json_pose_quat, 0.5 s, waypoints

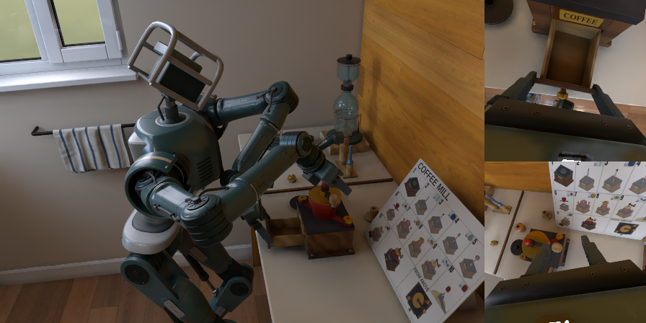R 509 -113 284, 50 40 -77, 62 -78 1, 60. L 302 -33 55, 45 10 -89, 22 -98 0, 105. Base. Camera 479 -1116 933, -19 85 -50, 98 19 -6
{"right": {"position": [0.509, -0.113, 0.284], "rotation": [0.110, -0.887, -0.312, -0.323], "gripper": 0.060}, "left": {"position": [0.302, -0.033, 0.055], "rotation": [0.028, -0.965, -0.105, -0.238], "gripper": 0.105}, "base": [0.000, 0.000, 0.000]}

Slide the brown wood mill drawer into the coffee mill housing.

{"right": {"position": [0.509, -0.112, 0.284]}, "left": {"position": [0.313, -0.036, 0.055], "rotation": [0.036, -0.961, -0.130, -0.240], "gripper": 0.095}}
